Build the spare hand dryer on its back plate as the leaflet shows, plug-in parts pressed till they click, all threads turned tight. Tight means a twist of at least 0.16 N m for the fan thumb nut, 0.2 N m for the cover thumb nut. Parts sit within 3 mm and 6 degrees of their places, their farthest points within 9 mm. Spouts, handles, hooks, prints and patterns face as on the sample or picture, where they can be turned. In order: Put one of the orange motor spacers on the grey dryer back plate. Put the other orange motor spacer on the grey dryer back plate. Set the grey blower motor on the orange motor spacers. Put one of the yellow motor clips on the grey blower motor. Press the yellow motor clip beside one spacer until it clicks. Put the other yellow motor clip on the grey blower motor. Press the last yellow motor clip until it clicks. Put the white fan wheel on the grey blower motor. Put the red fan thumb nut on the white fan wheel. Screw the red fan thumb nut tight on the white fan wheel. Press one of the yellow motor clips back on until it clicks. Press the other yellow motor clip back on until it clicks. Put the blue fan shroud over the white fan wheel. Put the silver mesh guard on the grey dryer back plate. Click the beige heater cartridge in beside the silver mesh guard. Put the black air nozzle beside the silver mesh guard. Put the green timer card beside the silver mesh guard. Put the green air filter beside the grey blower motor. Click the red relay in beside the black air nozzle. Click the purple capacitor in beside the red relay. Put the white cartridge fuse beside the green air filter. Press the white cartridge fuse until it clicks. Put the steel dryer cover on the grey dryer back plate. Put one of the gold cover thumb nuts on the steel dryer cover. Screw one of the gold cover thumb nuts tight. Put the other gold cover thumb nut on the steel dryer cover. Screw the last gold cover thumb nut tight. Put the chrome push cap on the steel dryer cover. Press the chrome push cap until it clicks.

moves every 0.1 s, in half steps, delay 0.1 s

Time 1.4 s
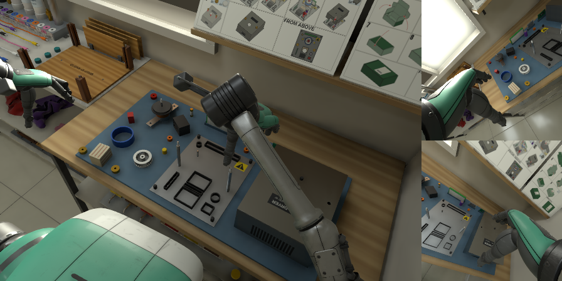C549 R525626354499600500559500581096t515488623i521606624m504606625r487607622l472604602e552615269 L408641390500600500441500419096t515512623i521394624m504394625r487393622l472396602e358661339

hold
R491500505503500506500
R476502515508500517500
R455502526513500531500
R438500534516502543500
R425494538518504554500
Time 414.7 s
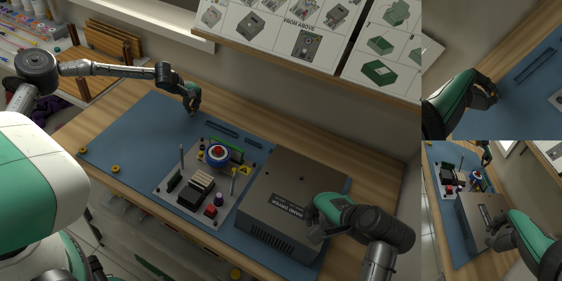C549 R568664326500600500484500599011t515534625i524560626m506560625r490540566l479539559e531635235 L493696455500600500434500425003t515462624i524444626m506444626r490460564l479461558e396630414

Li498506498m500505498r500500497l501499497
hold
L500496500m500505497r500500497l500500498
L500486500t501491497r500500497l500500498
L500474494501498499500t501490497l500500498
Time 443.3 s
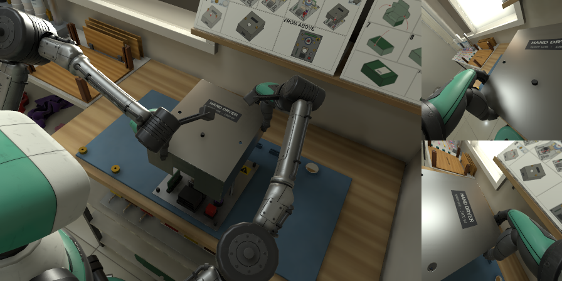C549 R540647396491599511479487597065t509507624i521592625m506583625r490543557l478542551e521627295 L479648372503599515541512410064t505493624i522408625m506418625r490458557l478459552e416586382

Rt508517500i502486500m500494499 Lt510483500i502512500m500504499
Rt508521499i501484500m500492499r499501499l500500499 L504496502501500499500t510479499i501514500m500505499
R487494498t508517500i502488501m500496500r499501498l500501498 Lt510483499i501512500m500503499
R485502495499500499500t508511500i502490500m500501500 L507506504496502496500t509486500i501511500m500501500
R483512491494502497500t508507500i502492500m500502500r500501498 L511518509492506494500t509490500i501509500m501500500
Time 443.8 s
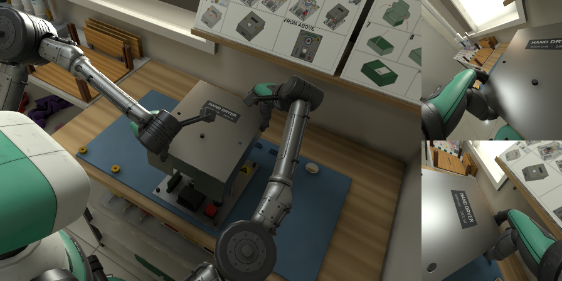C549 R540648397491599511479487597062t509508624i521591625m506579624r490543557l479541552e521628295 L479649372503599515542513410063t505492623i522409625m506419625r490457556l478459551e417586382

R483526491493502496500t508505500i502492500m500503500 L510530510492506494500t509493501i502508500m501498500
R483536494493502498500t508504501i503493501r500500501l500500501 L508538509493506493500t511495501i502507500l501500501
R482544495t508503501i503494501m500502501r500499502l500499502 L508546506t511495502i503506501m500498501r500500502l501500502
R483546497t508502501m500502501r500499503l501499503 L508546503t511496502i503505501r500501503
R486550497t508505501i503492501m501500500r500499503 L508546503t511492502i503507501m500501500l501501502
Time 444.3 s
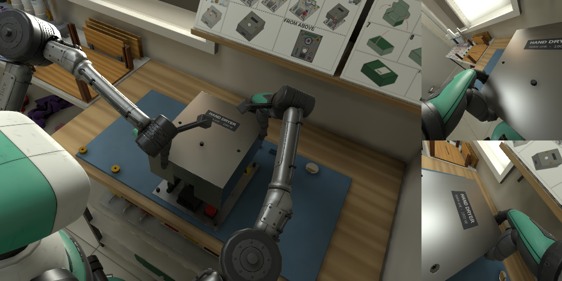C549 R540657395494600506483493598066t507507624i520593625m506583625r490543557l478542552e523631293 L479658373506599509538506408067t504495623i521409625m506417625r490457556l478459552e416590386

R486548497t508513500i503488500m500496499 L508548503t512484501i502511501m500504499e518512502
R484548498t509523498i503483500m500491498r500499500 L508550503t512471498i502517500m500510498
R484548498t509529497i503480500m500488498r500500498l500500499 L507546502t513456492i501525498m500517496r500500499
R484538498t509525498i503482501m500491499l500500498 L507536502t513456492i501526498r500499498l500499499
R484528498t509517500i503485501m500495500r500501497e504508493 L508526503t513465495i501522499m500512497l500499498
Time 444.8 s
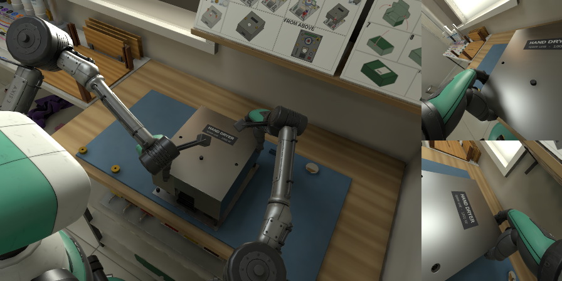C549 R540672395494600506483493598063t506509624i520593625m506582625r490542559l479541554e526639290 L479674373506599509538506408059t502490623i521410625m506420625r490458559l479460553e422594388

R483512497t509511500i503488501m500497500l500501498 L508510503t514477499i501516500m500506499r500499498
Rt509508501i503489501m501499500 L508500503t514486501i502512501m500502500r500499498l500499498
Rt509505501i503490501m501500500r500501499 Lt514490501i502509500m500499500
Rt509504501i503491501m501501500 Lt514494501i502508500m500498500
R484496498t509506501i503490501m500499500r500500501l501499501 Lt514496502i502506500m500497500
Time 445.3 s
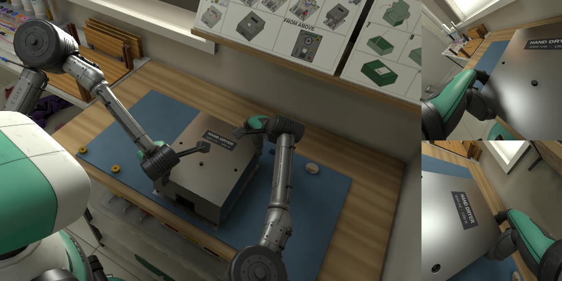C549 R540675395494600506483493598066t506508624i520594625m506583625r490543556l478542551e526639289 L479677373506599509538506408061t501490622i522410625m506419625r490457556l478458551e423595388

R482502498499498501500t509512500i503488501m500496499 L508494506499502499500t514498502i502505500m500497500r500501501l501501502
R482508495496500501500t509520499i503484501m500492499 L508498509496504498500t514498502i502504500r500501503l501501503
R482512495t510523498i503482500m500491498 L508504509496502498500t514497502m500498500r500502504l501501503
R483512497497498503500t510520499i503483501m500493499r500501499l500501499 L508506506t514495502l500501503
R484510498t510514500i503486501m501496499 L510506505t514488502i502508501m500502500
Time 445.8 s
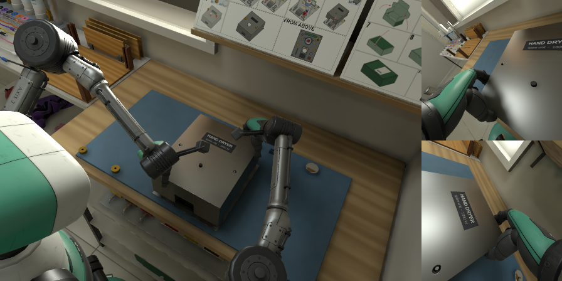C549 R540678395494600505485495599063t506509624i520594625m505582625r490543557l479541552e526640289 L479678374506600506536504407067t500495622i522409625m506416625r490459560l479459554e422596389

R483510497t510510501i503488501m501498500 L510508505t514481501i501512500m500506499l501500500
R483510500t510507501i503490501m501500500r499500499 L510508505t515475500i501515501m500509499r500499498l500499498
Rt509505501i503491501 Lt515477500m500506499
Ri503490501r500499500 Lt515483501i501512501m500503500r500499497l500499498
Rt510511501i503488501m500497500r500500501l500500501 Lt514488501i502510500m501500500l500499498
Rt510518499i503484501m500494499 Lt514493502i502508500m501498500r499499498
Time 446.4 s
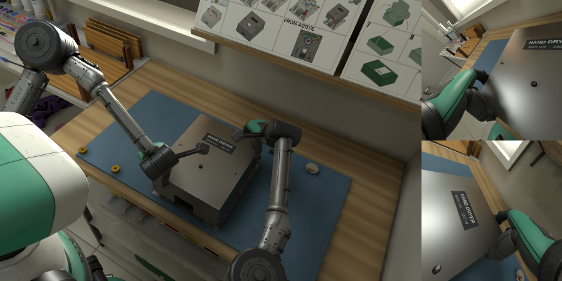C549 R540679394493600505485494599065t505508624i520594625m506583625r490543557l478542552e526641289 L479679373506600507536504407064t501493622i522408625m506419625r490458557l478458552e423597389

R483502500t510521499i503483501m500492499 L508498506t514495502i502507500r499500500
R483496500t510520499r500500499l500500499 L508492506t514496503m500498501r500500501l501501501
R483490500t510515500i503485501m501495500 L510486505t514496503i502506501m500498501r500501503l501501502
R482482501t510510501i503488501m501498500 L510480505r500501503l501502503
R483478500t510507501i503489501m501499500 L508478503t514489502i501508501m500502500r500501503
R484478498t510505501i503490501m501500500 L508478503t514476500i501515500m500508498r500500501
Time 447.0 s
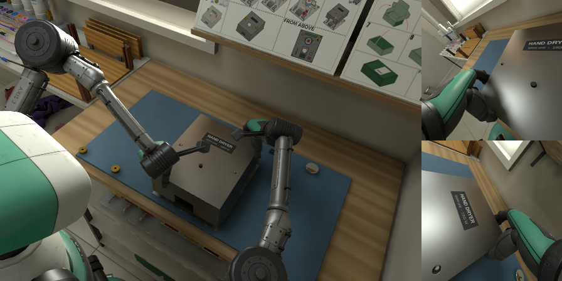C549 R539677395493600504485495599065t505509624i520594625m506583625r490543556l478542551e526640290 L479678374506600506536504407069t501497623i522408625m506416625r490459559l479460554e422596390

Rt510506501m500499500l501500501 L508484503t515458494i500524499m499517496
R484490498t509511500i503488501m500496499r500500501 Lt516447487i500531497m499521494r500499498l500499499
Rt510518500i503484501m500493499 Lt516455491i500527498m500516496r500499497l500499498
Rt510520499i503483501m500492499r500501500 Lt516467496i501522499m501510498
Rt510517500i503485501m501494499l500500499 Lt517479499i501516500m501505499r500499497l500499498
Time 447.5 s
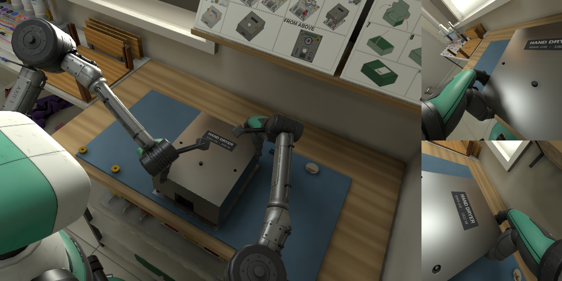C549 R540676395494600504485495599065t505509624i520594625m505583625r490543557l478542552e526639290 L478676374505600506537504407054t498486622i522411625m505422624r490458558l478459553e421596390

R482500498t510514500i503486501m501496499 L513496505500502497500t516488501i501511500m500501500l500499498
R483506500499496501500t510511500i503487501m501497499r500500499 L513502507t516495502i501507500m500497500r500499498
R483510500t510510501i503488501 L513506507t516498502i501506500m501496500
R482510501t510509501m501497500 L511508506500500497500t516499502i502505500m501496500e506500497
R482510498 L511506503t517499502m501497500r500501502l501501502
